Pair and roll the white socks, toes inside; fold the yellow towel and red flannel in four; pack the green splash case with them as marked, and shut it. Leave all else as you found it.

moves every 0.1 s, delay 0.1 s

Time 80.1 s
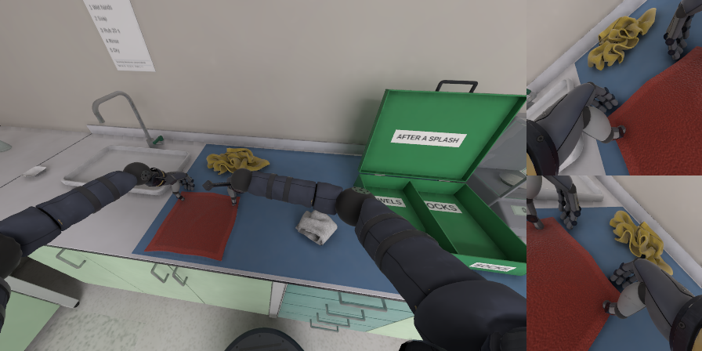C543 R467636364488599498474499597043t515518624i521576625m504576625r487574622l472576610e555583313 L418636371512599497470501405044t514482624i521424625m504423625r488426622l472424609e379572276 E494543

R501503498t501510499i500495499m500497499r500497500l500497500 L499503497t501490498i500504499m500503499r500503500l500503500
R501503498t501500501i500499500m500499500 L499503497t501500500i500501500m500502500
R501503498t501506499i500496499m500497499r500496500l500496500 L499503498t501495500i500503500r500503500l500503500
R501503499t502514497i500492499m500495499l500496500 L500503498t501488498i500506499m500503500
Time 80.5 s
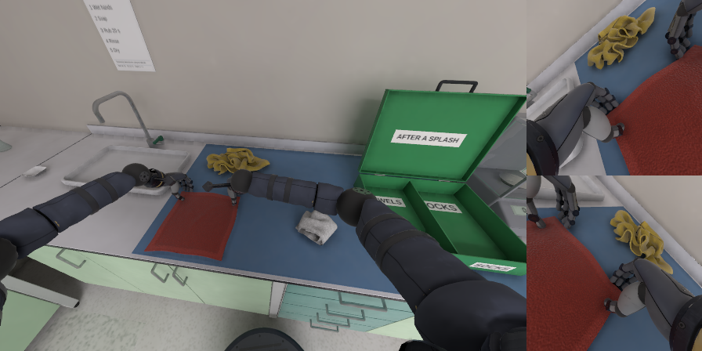C543 R467636363488599498474499597035t515523624i521573625m504573625r487571622l472573610e556584313 L417636370512599497470501405036t515477624i521427625m504426625r488429622l472427609e379572275 E494543

R501503498t502519495i500488498m500493499r500497500 L500502497t502480496i500511498m500506499r500502500l500502500
R501503498t502518495m500494499r500498500l500498500 L499503498t502481495i500510498m500506499r500503500l500503500
R501502499t501513496i500493498m500495499r500496500l500497500 L499502499t502485496i500508499m500506499r500504500l500504500
R501502498i499494499m500495500r500495500l500495500 L499501498t501492497i499506499m500506499r500505500l500505500
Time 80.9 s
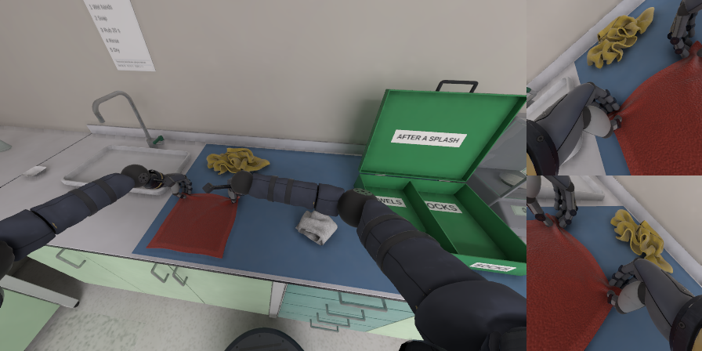C543 R468636362488599498474499597010t517540620i521563624m504567624r487567622l472569610e557584312 L417636369512599497470501405011t516460620i521437623m504431624r488432622l472430609e378572274 E494543

R501502496t500505499i499494499m500496500 L499501496t500495499i499505499r500504500l500504500
R501502495500500500500m500496500r500495499l500496500 L499501496501500500500t500496499i500505499m500504500r500504500l500504500
R501502496t500506499i500493498m500496499r500495499l500497500 L498501496t500495499i500506499m500504500
R502502497m500496499l500497500 L498501497t500495499i500507499r500503500l501503500
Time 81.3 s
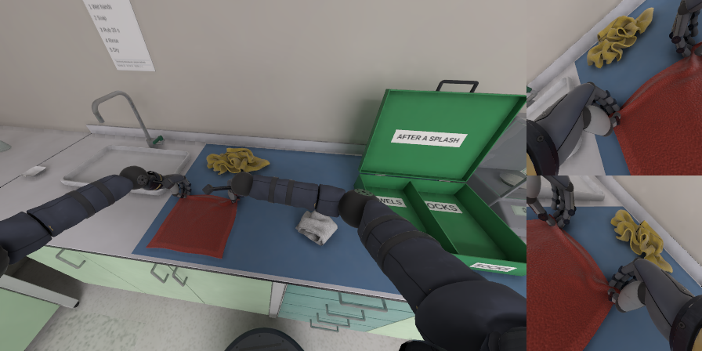C543 R468636361488599499474498597004t517543620i520561624m504563624r487562622l472564610e557584312 L417637367512599498470502405004t517457620i521439624m504436624r488438622l472436609e377571272 E494543

R502502496500501500500t500506498i500492498m500496499r500497500 L499501497t500494498m500504499r500503500l501503500
Rt500506498i500491498m500495499l500498500e502498501 Lt500493498i500509498m500505499r500503500l500503500
R501502497500500500500r500498500 L499501498r500503500
Rt500507498l500498500 Lt500492497m500505499l500502500
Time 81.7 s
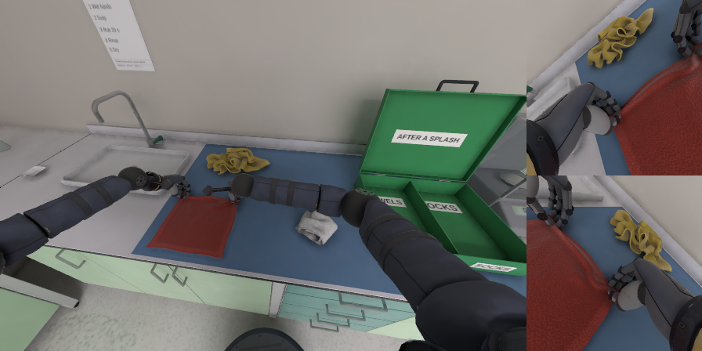C543 R468636360488599500475497597003t517543620i521561624m504561624r487559621l472561610e558584312 L417636367512599499470502405002t517456620i521440625m504438624r488441622l472439609e376571271 E494543

Rt500508497i499490497m500495499r500498500 Lt500491497i499510497m500505499r500502500l500502500
Rl500498500 Lr500502500l500502500
Rt500508497i499489497m500494499r500498500 Ll500502500
Rt500509497m500494498 Lt500490496i499511496m500505498r500502500
Rl501499500 Li499512496m500506498
Rt500510496i500489496m501494498r500499500l501498500 L499502499500500500500l500501500
Ri500488496
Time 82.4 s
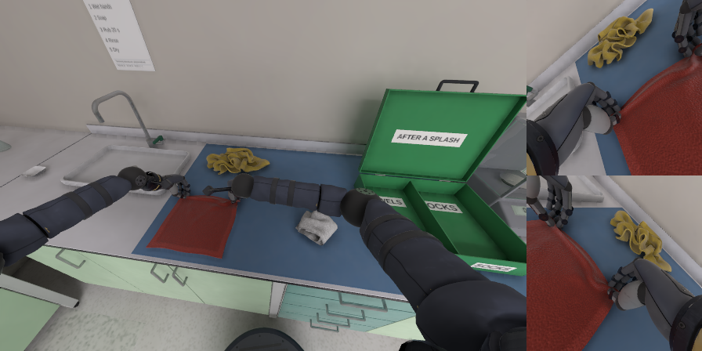C543 R468636360487599500475497597002t517544621i520560625m504560625r487556621l472558610e558584312 L417636366512599499470502405001t517456621i521440625m504440625r488445622l472443609e376571271 E494543

Lt500489496l500501500
Rt500510496r500499500 Lr500501500
Rm500493498
R500502498 Lt500489495i500513496m501506498l500501500
R500499498 L499498498
R500494497t500511495i499488496l500499500 L499493497
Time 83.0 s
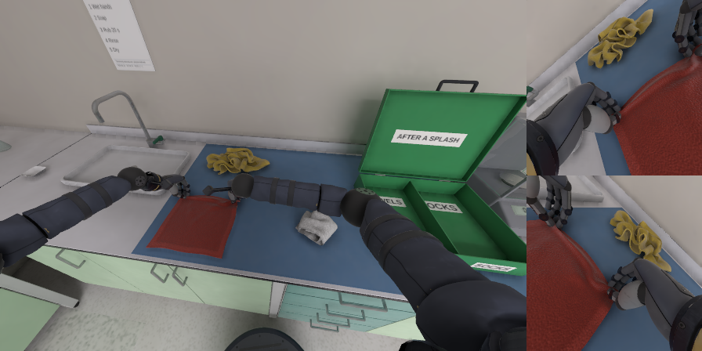C543 R468636360487599500475497597002t517543621i521560625m504560625r487554621l473556610e559584312 L417636366512599499470503405000t517456621i521440626m504441625r488446622l472444609e376571271 E494543

R500485496r500499500 L499485496t500488495r500501500
R500477495t500509497i499489497m500495498 L499477496t499493498i499509497m500503499l500501500
R500474495t499503500i500493498m500497499 L500474495t498498500i499507498m500501500
R500476495t499501500 L500476495r500501500
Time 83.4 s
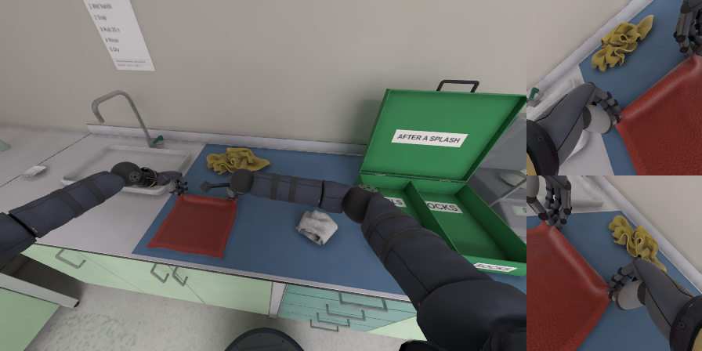C543 R468629358488599500475497597001t517543622i521560626m504558625r487553621l473555610e559582313 L416629365512599499470502405000t517456622i522441626m504443624r488447622l472445609e374569269 E494543

R499481496t499503499r500499500l500499500 L499481497m500502500
R499489498m500497499 L499488498t499496499r500501500l500501500
R500495499 L500495499i499506498
Lm500502499r500501500
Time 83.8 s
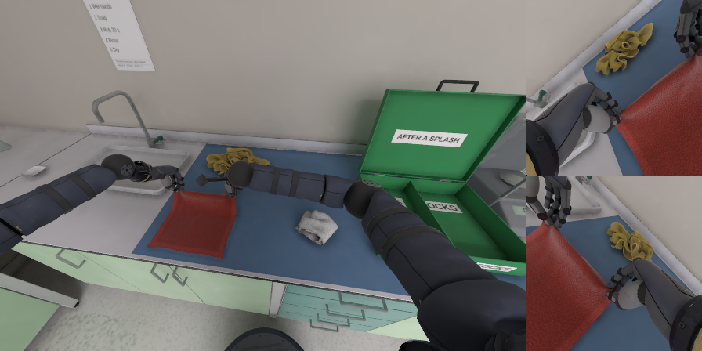C543 R468622357488599499475497597002t517541623i521558625m504557625r487552621l473554610e560579314 L416622363512599499470502405000t516458623i522443625m504444625r488448622l472446609e372566268 E494543

Lt500495498i499506498
R500500500
hold
R501497499 L500497499l500501500
R503491496500502500500 L503491496e497492497
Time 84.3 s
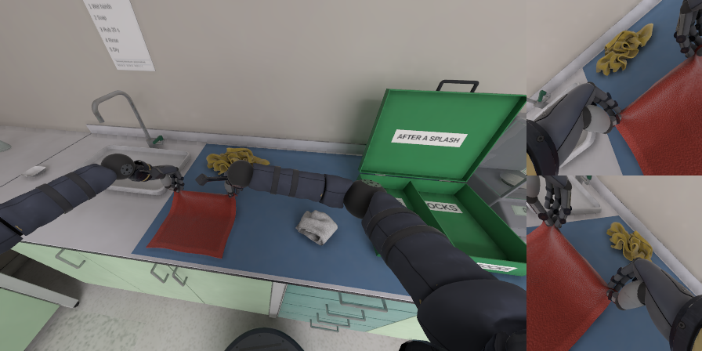C543 R468622356488599499475498597002t517541623i521558625m504557625r487552621l473554610e560578314 L416622363512599499470502405000t516458623i521443625m504444625r488449622l472446609e372566268 E494543

R507481491501505500500 L507481491501500500500
R511468485502508499500e506486504 L511468486502501500500
R514459481502510499500e505480506 L514459482502501500500
R515456479502511499500t500506498i499494499m500497499 L516455481502500500500t500493498i500507498m500502499
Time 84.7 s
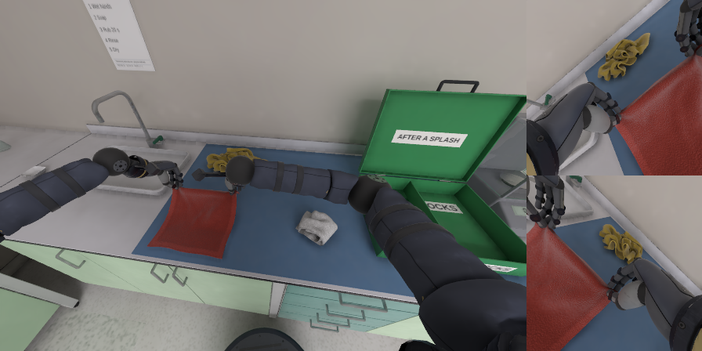C543 R471611352488599502484496599002t517541623i521558625m504557625r487552621l473554610e561575315 L420611359512599501469504405000t516458623i521443625m504444625r488449622l472447609e370562265 E494543

R516456482502509499500t500509497i499493498m500496498 L517455483502500500500t500491497i500509498m500503499
R517457488502506500500t500511496i499492497 L518457489502501500500t501488496i499510497
R518459494502504500500t501514495i500491497m500495498r500499500l500499500 L519459494502501499500t501486494i499511496m500504498r500501500
R519461497t501509497i500493498m500496499e511479502 L519461497m500504498l501501500
